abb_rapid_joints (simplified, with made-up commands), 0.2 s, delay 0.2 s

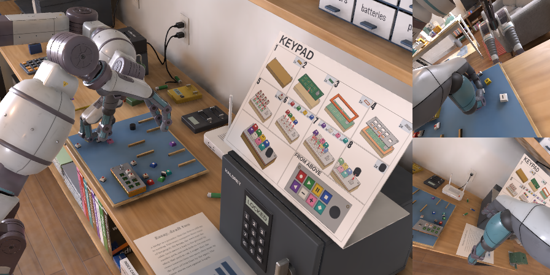R joints 12 78 68 122 88 -98 20, 498 -546 340, 0 0 -100, 100 0 0, 119, tips 21 -14 152, 30 130 154, 6 130 155. L joints 117 18 -88 107 117 -83 -79, 489 -123 32, 0 0 -100, 97 25 0, 0, tips 24 -48 133, 27 -70 135, 8 -54 92. Torso joints 279. Camera 243 -1536 1018, 34 75 -57, 92 -40 1
T_ROB_R: MoveAbsJ [11.8,77.8,68.2,121.7,88.3,-98.3,20.5], v10, fine, tool0;
T_ROB_R: g_MoveTo 119.0;
T_ROB_R: Set_thumb [21.3,-13.5,151.9];
T_ROB_R: Set_index [30.0,129.6,153.6];
T_ROB_R: Set_middle [5.7,130.2,154.5];
T_ROB_L: MoveAbsJ [116.8,18.0,-88.4,106.6,117.4,-83.4,-78.8], v10, fine, tool0;
T_ROB_L: g_MoveTo 0.0;
T_ROB_L: Set_thumb [23.9,-48.4,133.1];
T_ROB_L: Set_index [27.3,-70.4,135.4];
T_ROB_L: Set_middle [8.3,-54.1,92.4];
Set_torso [278.5];

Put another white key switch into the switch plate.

T_ROB_L: MoveAbsJ [116.8,18.0,-88.3,106.7,117.5,-83.5,-78.7], v10, fine, tool0;
T_ROB_L: Set_thumb [24.0,-51.1,132.0];
T_ROB_L: Set_index [28.2,-66.8,133.9];
T_ROB_L: Set_middle [8.4,-54.2,85.7];
